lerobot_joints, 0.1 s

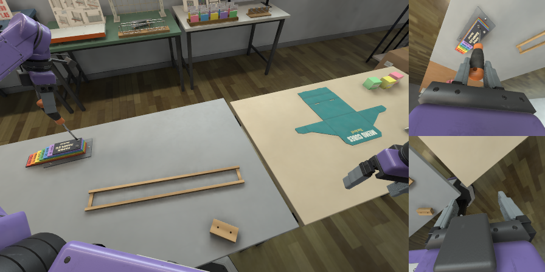R joints 149 89 44 126 -38 -125 81, 380 -360 1019, 0 0 -100, 0 -100 0, 94. L joints 125 67 56 67 32 145 -96, 457 592 1052, -32 20 -93, -53 -85 0, 33. Torso joints 740. Base. Camera 125 14 1449, 61 12 -79, 19 -98 0
{"right_j1.pos": 149.3, "right_j2.pos": 89.5, "right_j3.pos": 43.8, "right_j4.pos": 126.2, "right_j5.pos": -38.2, "right_j6.pos": -124.7, "right_j7.pos": 80.9, "right_grip.pos": 100, "left_j1.pos": 124.8, "left_j2.pos": 66.9, "left_j3.pos": 55.8, "left_j4.pos": 67.3, "left_j5.pos": 31.5, "left_j6.pos": 144.8, "left_j7.pos": -95.8, "left_grip.pos": 35, "t1.pos": 739.6, "forward.pos": 0.0, "left.pos": 0.0, "turn_left.pos": 0.0}

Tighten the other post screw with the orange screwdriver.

{"right_j1.pos": 149.3, "right_j2.pos": 89.5, "right_j3.pos": 43.8, "right_j4.pos": 126.3, "right_j5.pos": -38.1, "right_j6.pos": -124.8, "right_j7.pos": 81.0, "right_grip.pos": 100, "left_j1.pos": 119.8, "left_j2.pos": 62.5, "left_j3.pos": 57.4, "left_j4.pos": 53.3, "left_j5.pos": 34.6, "left_j6.pos": 153.4, "left_j7.pos": -77.1, "left_grip.pos": 0, "t1.pos": 739.6, "forward.pos": 0.0, "left.pos": 0.0, "turn_left.pos": 0.0}
